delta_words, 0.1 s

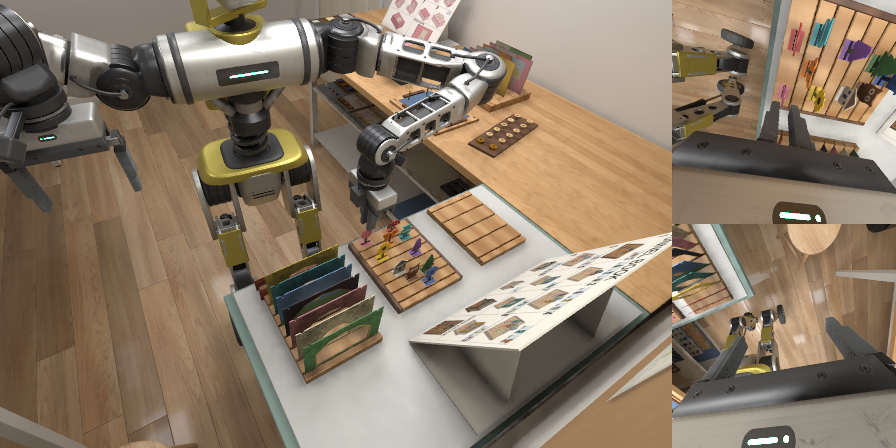R -352 360 392, 0 100 0, -92 0 -38, 110. L 85 596 560, 0 100 0, 50 0 -87, 14. Base. Camera 700, 1 73 68, 100 -2 0

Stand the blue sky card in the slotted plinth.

R right 0 L left 15 up 27 near 24 tipaway 0 B500500500
